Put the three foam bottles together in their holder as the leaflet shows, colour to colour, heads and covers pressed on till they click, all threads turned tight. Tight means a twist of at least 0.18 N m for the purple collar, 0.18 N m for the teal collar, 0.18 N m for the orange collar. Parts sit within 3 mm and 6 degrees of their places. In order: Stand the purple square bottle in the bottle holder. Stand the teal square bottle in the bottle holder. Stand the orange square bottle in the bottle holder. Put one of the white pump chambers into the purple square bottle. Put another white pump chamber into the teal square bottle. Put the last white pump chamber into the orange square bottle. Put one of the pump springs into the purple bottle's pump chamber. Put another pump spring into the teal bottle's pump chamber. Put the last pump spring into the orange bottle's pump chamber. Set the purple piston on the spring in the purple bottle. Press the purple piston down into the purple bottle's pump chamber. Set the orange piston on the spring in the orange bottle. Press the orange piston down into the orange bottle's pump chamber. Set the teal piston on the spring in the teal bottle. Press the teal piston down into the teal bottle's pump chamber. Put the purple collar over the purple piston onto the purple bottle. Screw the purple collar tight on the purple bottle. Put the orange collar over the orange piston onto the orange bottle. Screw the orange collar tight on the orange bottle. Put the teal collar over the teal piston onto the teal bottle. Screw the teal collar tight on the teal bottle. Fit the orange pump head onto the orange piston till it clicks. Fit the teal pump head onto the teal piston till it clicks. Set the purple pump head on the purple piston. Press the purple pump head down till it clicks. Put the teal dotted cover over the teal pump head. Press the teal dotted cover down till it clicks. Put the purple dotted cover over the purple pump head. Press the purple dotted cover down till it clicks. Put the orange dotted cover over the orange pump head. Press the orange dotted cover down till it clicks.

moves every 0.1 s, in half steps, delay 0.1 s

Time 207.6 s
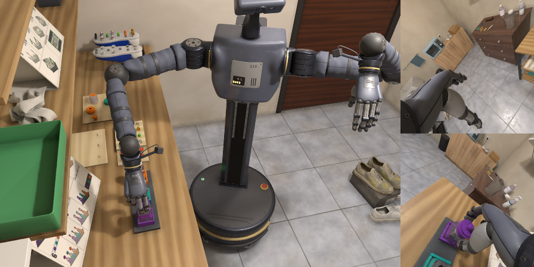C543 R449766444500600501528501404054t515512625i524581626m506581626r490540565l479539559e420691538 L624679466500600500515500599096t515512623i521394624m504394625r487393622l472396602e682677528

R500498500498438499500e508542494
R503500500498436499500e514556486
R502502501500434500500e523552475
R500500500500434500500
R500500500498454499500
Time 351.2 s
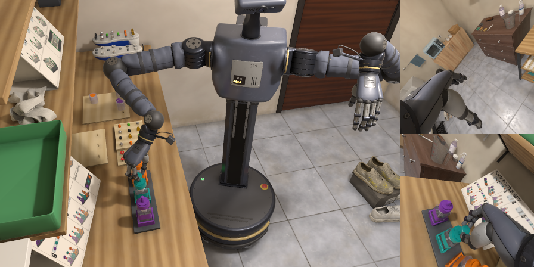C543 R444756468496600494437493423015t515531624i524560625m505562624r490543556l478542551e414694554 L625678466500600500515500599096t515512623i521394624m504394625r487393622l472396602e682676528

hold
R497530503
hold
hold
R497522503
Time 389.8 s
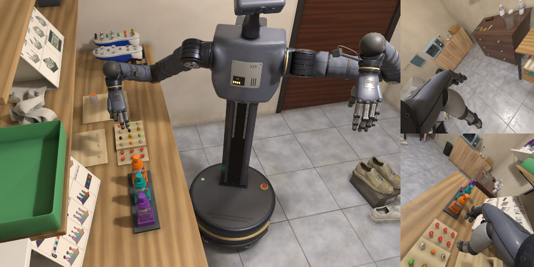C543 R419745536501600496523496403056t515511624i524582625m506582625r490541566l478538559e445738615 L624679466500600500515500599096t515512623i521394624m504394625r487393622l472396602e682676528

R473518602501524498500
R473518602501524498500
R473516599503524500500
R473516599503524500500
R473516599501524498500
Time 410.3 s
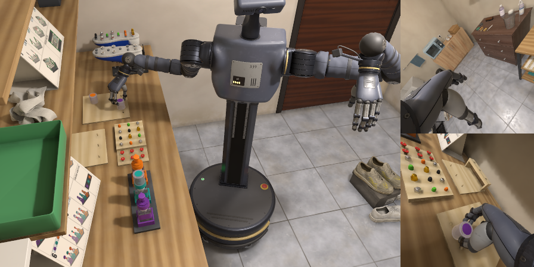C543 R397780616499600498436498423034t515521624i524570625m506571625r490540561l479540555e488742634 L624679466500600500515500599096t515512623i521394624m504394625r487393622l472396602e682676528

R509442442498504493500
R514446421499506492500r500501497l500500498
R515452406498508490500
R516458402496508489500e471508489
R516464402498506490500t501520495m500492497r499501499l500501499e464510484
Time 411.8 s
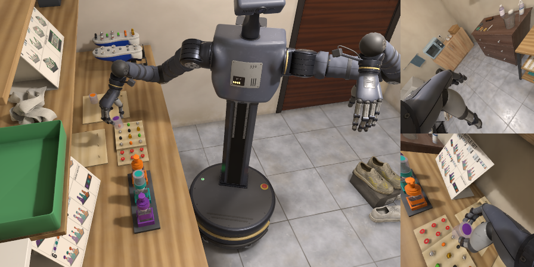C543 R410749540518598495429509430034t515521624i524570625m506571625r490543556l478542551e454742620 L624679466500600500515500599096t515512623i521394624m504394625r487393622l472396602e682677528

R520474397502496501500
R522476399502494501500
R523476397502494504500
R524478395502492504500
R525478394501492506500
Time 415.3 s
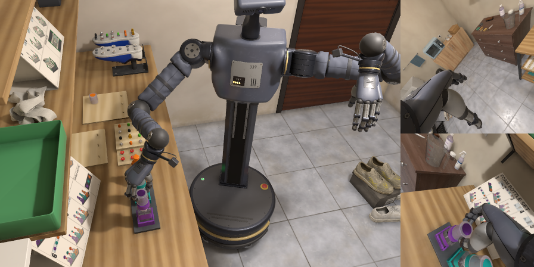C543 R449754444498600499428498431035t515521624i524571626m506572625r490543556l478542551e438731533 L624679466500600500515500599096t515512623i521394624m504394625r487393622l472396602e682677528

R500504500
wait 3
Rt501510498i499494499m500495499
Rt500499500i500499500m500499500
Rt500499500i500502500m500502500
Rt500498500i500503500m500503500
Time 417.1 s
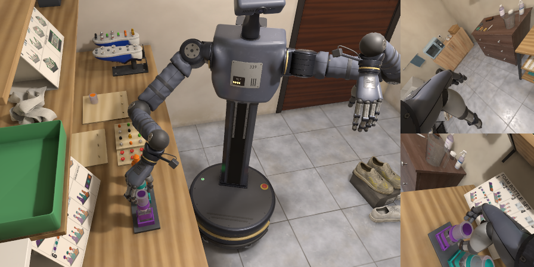C543 R449755444498600499428498431050t514514624i524579626m506579625r490541564l479539559e438731533 L624679466500600500515500599096t515512623i521394624m504394625r487393622l472396602e682677528

R502466501r500499501
R503468505r500499501
R511478512e493490499
R521488522
R524496525
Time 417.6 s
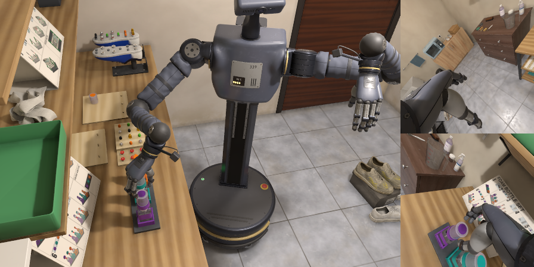C543 R451748445498600498428498431050t514514624i524579626m506579625r490540566l479539559e437729532 L624679466500600500515500599096t515512623i521394624m504394625r487393622l472396602e682677528

R521504522
R514510514
R506518505
R502520501
R500522503
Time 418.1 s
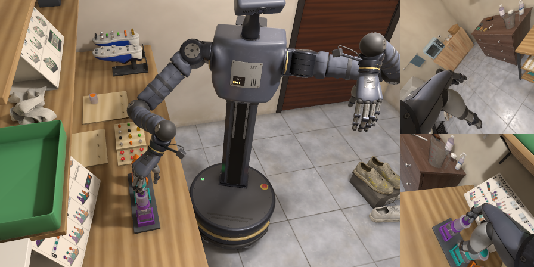C543 R455750449498600498428498431050t514514624i524579626m506579625r490540566l479539559e437731534 L624679466500600500515500599096t515512623i521394624m504394625r487393622l472396602e682677528

R502522504
R503530505
R502536504
R502542504i500499500
R502544504i500498500
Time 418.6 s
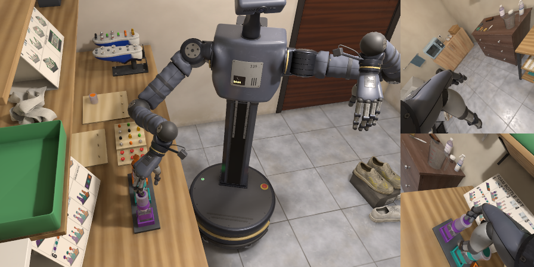C543 R455751450497600495428494431051t514514624i524580625m506580624r490540566l479539559e437732535 L625678467500600500515500599096t515512623i521394624m504394625r487393622l472396602e682677528

R502546504
Ri500497500m500498502
R500544503
R499538502i500496500
R499532502
R498520499i500496501m500498503
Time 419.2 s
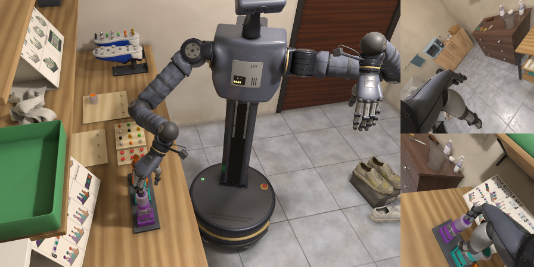C543 R455751450495600494428492431051t514514624i524581625m506580624r490540566l479539559e437733536 L625679467500600500515500599096t515512623i521394624m504394625r487393622l472396602e682677528

R498506499i500496501m500498503
R498494499
R498484499
R498480499i500501500
Ri500502500m500501499
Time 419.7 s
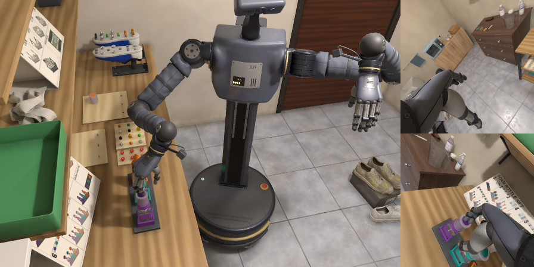C543 R455749449498600498428497431048t514514624i524576626m506578627r490540566l479539559e437731534 L624679466500600500515500599096t515512623i521394624m504394625r487393622l472396602e682677528

Rm500501498
hold
hold
R498488499t501497500i500504500m500504500
R495478496
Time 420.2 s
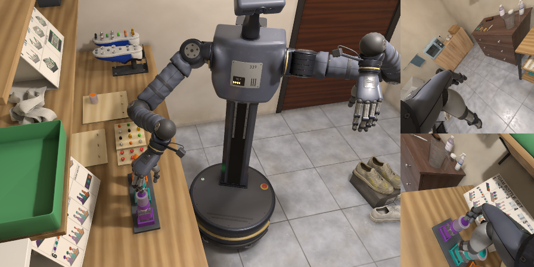C543 R455748449498600499428498431049t514514624i524578626m506579625r490540566l479539559e437731533 L624678466500600500515500599096t515512623i521394624m504394625r487393622l472396602e682677528

R488486490
R480500483t500499500
R475504480
R477506481
R485514487
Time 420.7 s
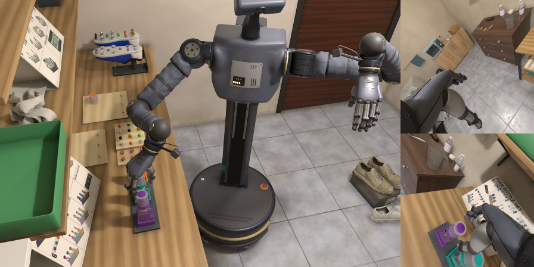C543 R450746445499600499428498431056t515511624i524582626m506582625r490540566l479539559e437729531 L624679466500600500515500599096t515512623i521394624m504394625r487393622l472396602e682677528

R494520495
R500514500
R500504500
hold
hold
R500514497e497498503
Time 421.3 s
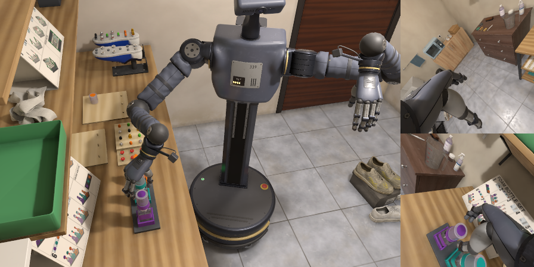C543 R449749444498600499428498431056t515511624i524582626m506582625r490540566l479539559e437729532 L624679466500600500515500599096t515512623i521394624m504394625r487393622l472396602e682677528

R501526496
R503528497
R501526498
R500516500
hold
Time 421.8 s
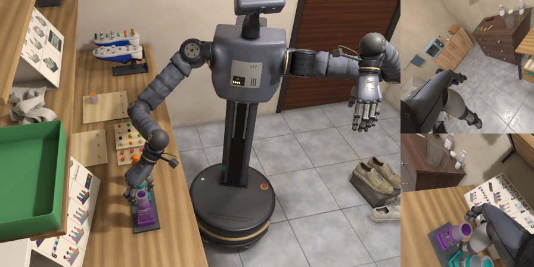C543 R449755444498600499428498431056t515511624i524582626m506582625r490540566l479539559e437730533 L624679466500600500515500599096t515512623i521394624m504394625r487393622l472396602e682676528

hold
Rt500505500i500496500m500496500
Rt500506500i500495500m500495500
Ri500495500m500495500
Rt500504500i500494500m500495500
Rt500504500i500494500m500495500
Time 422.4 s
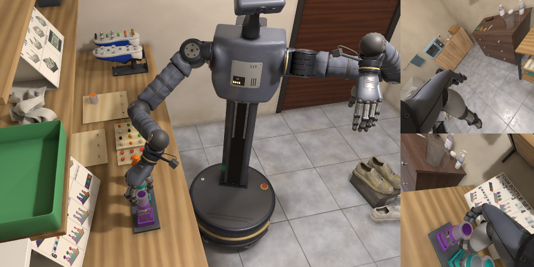C543 R449755444498600499428498431046t515516624i524577626m506578625r490540566l479539559e438731533 L624679466500600500515500599096t515512623i521394624m504394625r487393622l472396602e682676528

Ri500494499m500495500
Rt500504500i500493500m500495500
Rt500499500i500499500m500495500
Rt500506499i499497499m500498499
Rt501513498i499495498m500496498r500500497l500501498
Rt501520496i499492498m500494497l501500497
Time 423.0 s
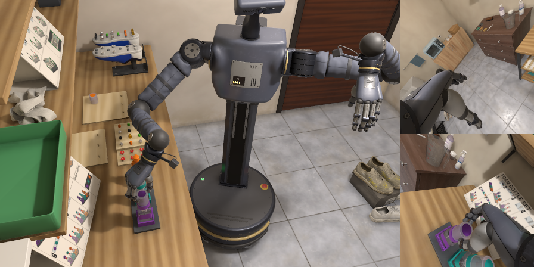C543 R449755444498600499428498431039t515517624i524571626m506571626r490540566l479539559e438731533 L624679466500600500515500599096t515512623i521394624m504394625r487393622l472396602e682676528

Rt501518497r500500497l501500497
Rt501518497i499491499m500492498r500500497l501501497
R500496500t501517497i499490498r500500497l500500497
R500492500r500500497l500500498
R500490500r500500497l500500498
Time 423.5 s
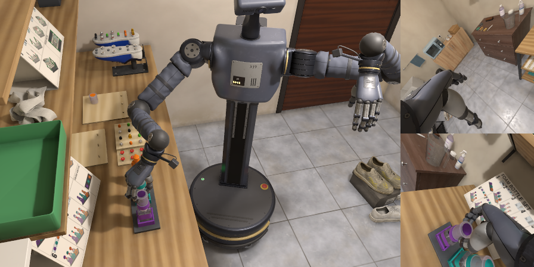C543 R449755444498600499428498431036t515520624i524571626m507572625r490540561l479540555e438731533 L624679466500600500515500599096t515512623i521394624m504394625r487393622l472396602e682676528

R500492500
hold
R500496500r500501498l500501499
hold
hold
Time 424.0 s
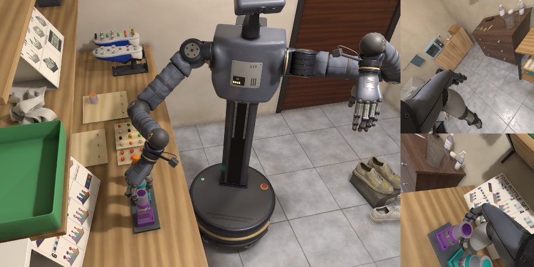C543 R449753443498600499428498431036t515520624i524571625m507572625r490540558l479540553e437730533 L624679466500600500515500599096t515512623i521394624m504394625r487393622l472396602e682676528

R499504502r499501499l500501499
R499508502
R500508500
R500506500t502517496r500501499
R500504500
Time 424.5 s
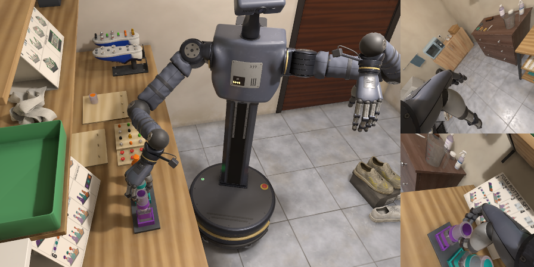C543 R449754444498600499428498431036t515520624i524571625m507572625r490542557l478541551e438731533 L624679466500600500515500599096t515512623i521394624m504394625r487393622l472396602e682676528

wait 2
R502500501t501513498i499493499m500494499
Rt500504500i500498500m500498500
Rt500499500i500501500m500501500
Rt500498500i500502500m500502500
Rt500497500i500503500m500503500
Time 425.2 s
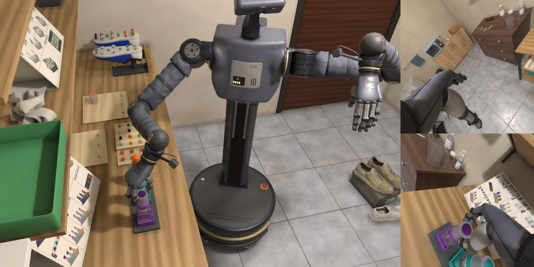C543 R449755444498600499428498431039t515518625i525572626m507573626r490542556l478541551e438731533 L624679466500600500515500599096t515512623i521394624m504394625r487393622l472396602e682676528

Rt500496500i500504500m500504500
Rt500493500i500509500m500508500r500500503l500500503
Rt500495500i499508500r500499504l500499503
Rr500498507l501498506
Rr500500504
R500496500r500500504l500500503
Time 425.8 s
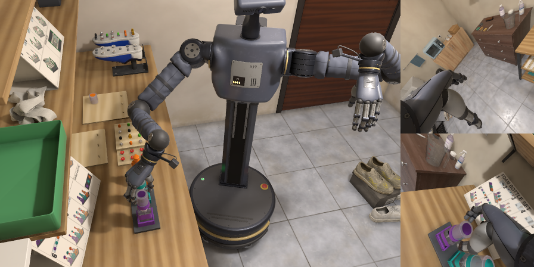C543 R449755444498600499428498431055t515511624i524582626m507582626r490541560l478540555e438731533 L624679466500600500515500599096t515512623i521394624m504394625r487393622l472396602e682676528

R500482500r500500502l500500502
R499464504498500499500r500500502l500500502
R496454520495500491500r500500502
R491452542491500482500r500499501
R482462568488498474500r500499501
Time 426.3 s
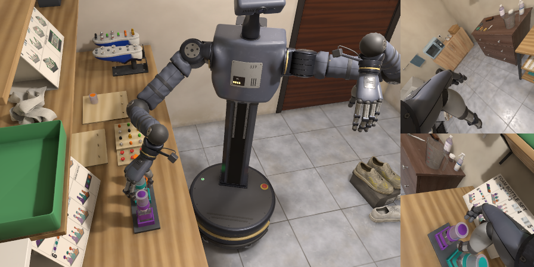C543 R449748445501600497428499431056t515511624i524582626m507582626r490541565l478539559e436729534 L624679466500600500515500599096t515512623i521394624m504394625r487393622l472396602e682676528

R474476588487498469500
R467488597487498471500e442486626
R464498597489498475500
R465502593492498481500
R466504586496498486500e491496615
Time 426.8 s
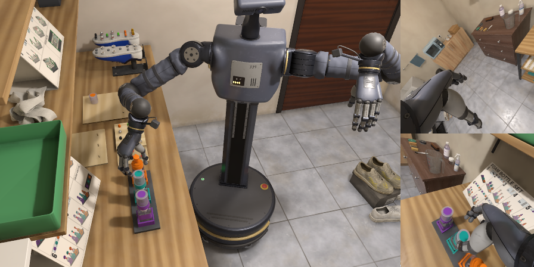C543 R443742468526595485430508429056t515511624i524582626m507582626r490540566l478539559e423726563 L624679466500600500515500599096t515512623i521394624m504394625r487393622l472396602e682677528

R461508585498498490500e518528603
R455514590498500493500e534538600
R450516591
R446516593
R445518592
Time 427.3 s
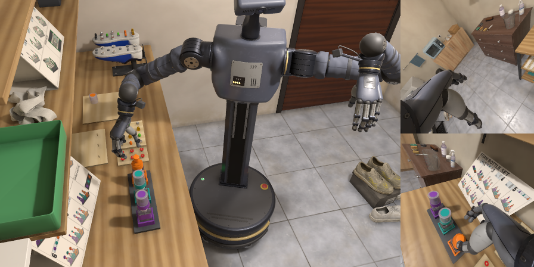C543 R433744492534592481431511428056t515511624i524582626m507582626r490540566l478539559e427731592 L624679466500600500515500599096t515512623i521394624m504394625r487393622l472396602e682677528

R446520590503500503500
R447520589505502504500
R447520589506502505500
R446520588506502505500
R446520588505502507500
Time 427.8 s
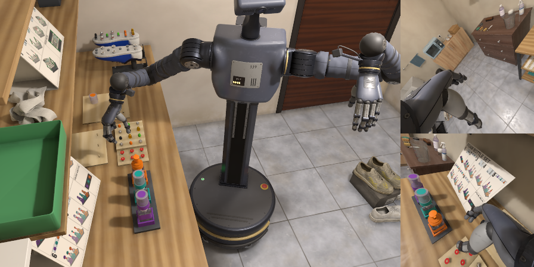C543 R418749517531593483431510429056t515511624i524582626m507582626r490540566l478539559e441738611 L624679466500600500515500599096t515512623i521394624m504394625r487393622l472396602e682677528

R447520586505502507500
R447520586505502507500
R447518586506502508500
R447518586505502509500
R447518586505502509500
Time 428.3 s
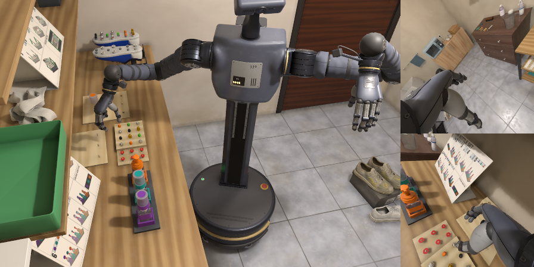C543 R403754541525596487429509431056t515511624i524582626m507582626r490540566l478539559e452738623 L624679466500600500515500599096t515512623i521394624m504394625r487393622l472396602e682677528

R449520587506502508500
R449518587506502508500
R447518586505504509500
R449518587505504509500
R450518586505504509500
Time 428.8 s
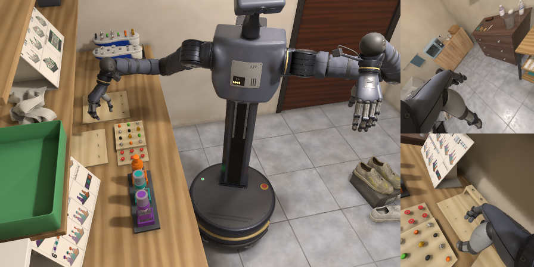C543 R390758563518598491427507432056t515511624i524582626m507582626r490540566l478539559e459736629 L624679466500600500515500599096t515512623i521394624m504394625r487393622l472396602e682677528

R451516587505504509500
R452516590505504509500
R452516590505504509500
R453516588505504509500
R455516590504504508500
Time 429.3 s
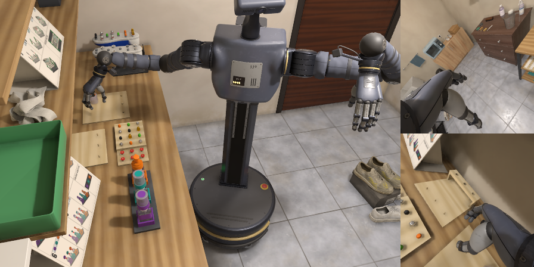C543 R375764590508600495424503436056t515511624i524582626m507582626r490540566l478539559e461734633 L624679466500600500515500599096t515512623i521394624m504394625r487393622l472396602e682677528

R456516591504504508500
R458514592504506508500
R459514593504506508500
R465518590503506505500
R467520584503506505500
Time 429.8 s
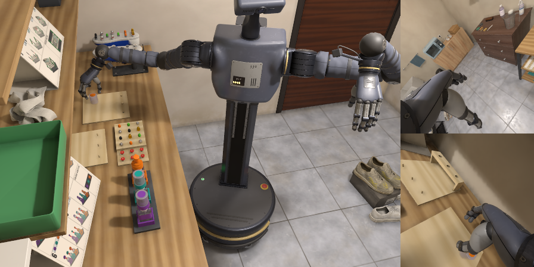C543 R363768616501600497421499439056t515511624i524582626m507582626r490540566l478539559e457730633 L624679466500600500515500599096t515512623i521394624m504394625r487393622l472396602e682677528

R474522566502506504500
R484524541
R493518521502502501500
hold
hold
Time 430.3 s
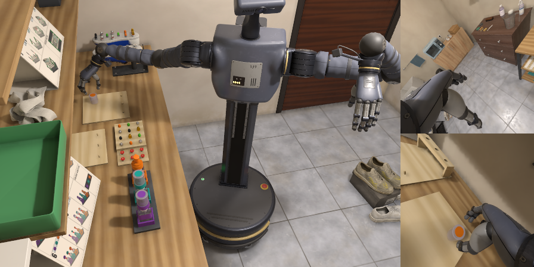C543 R357774631499600498418498442056t515511624i524582626m507582626r490540566l478539559e452727632 L624678466500600500515500599096t515512623i521394624m504394625r487393622l472396602e682677528

R503512497
R501526496
R500534497
R500532497
R501528498
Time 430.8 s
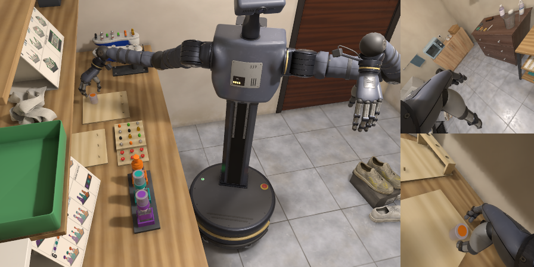C543 R357779631498600499418498442056t515511624i524582626m507582626r490540566l478539559e452729631 L624679466500600500515500599096t515512623i521394624m504394625r487393622l472396602e682677528

R502522501
R500512500
hold
hold
hold
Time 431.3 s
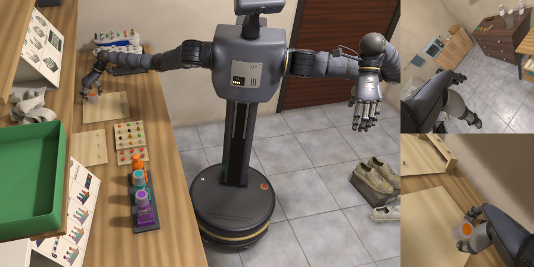C543 R357783631498600499418498442056t515511624i524582626m507582626r490540566l478539559e452731629 L624679466500600500515500599096t515512623i521394624m504394625r487393622l472396602e682677528

Rt500505500i500496500m500494500
hold
Rt500505500i500495500m500494500
Rt500504500i500495500m500494500
Rt500504500i500494500m500494500
Rt499504500i500494500m500494500
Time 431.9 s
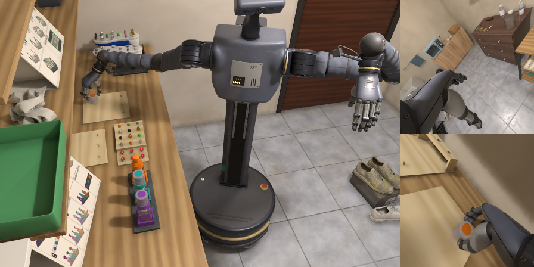C543 R357783631498600499418498442045t516516625i524577626m507575626r490540566l478539559e452731629 L624679466500600500515500599096t515512623i521394624m504394625r487393622l472396602e682677528

Rt499500500i500494500m500499500
Ri500493500
Ri500493499
Rt501507499i500497499m500496499
Rt502516497i499496498m499492497r500500498l501500498
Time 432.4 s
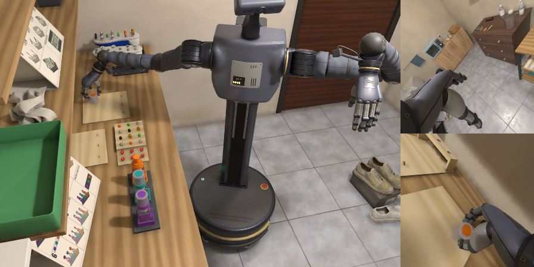C543 R357783631498600499418498442040t514515625i524569626m507572626r490540566l478539559e452731629 L624679466500600500515500599096t515512623i521394624m504394625r487393622l472396602e682677528

Rt502524495i499493497m499489496r500500497
R500492500i499491498l501500497
R500476500t501518497m500491498r500500497
R506462489500496500500t501514498i499493499m500493498r500500497l501500498
R518454468500492500500l500500498
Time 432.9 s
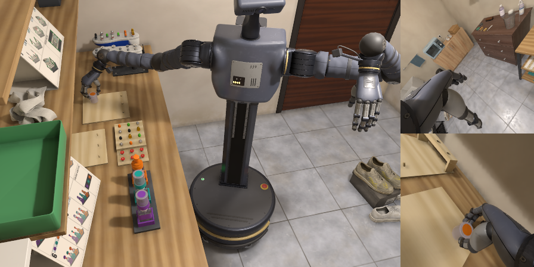C543 R357781631498600499418498442035t515520624i524569625m506570625r490540563l479539556e452730630 L624679466500600500515500599096t515512623i521394624m504394625r487393622l472396602e682677528

R531454447500488500500r500500497l500500498
R543462429500482500500t501515497i499493498l500500498
R548468417500480500500t501518496i499492498m500491497r500501497l500501498
R547472415498480499500t502520496i499491498l500501498
R549476413498478499500m500490497l500501498
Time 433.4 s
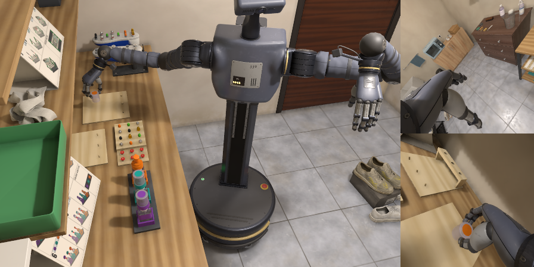C543 R366770615498600499427498432035t515519624i524568625m506570625r490540559l479540553e460732634 L624679466500600500515500599096t515512623i521394624m504394625r487393622l472396602e682677528

R550480414498478499500i498490498r500501498
R550480414498478499500l500501499
R550478411498478499500
R550478411498478499500r499502499
R549478413498478499500
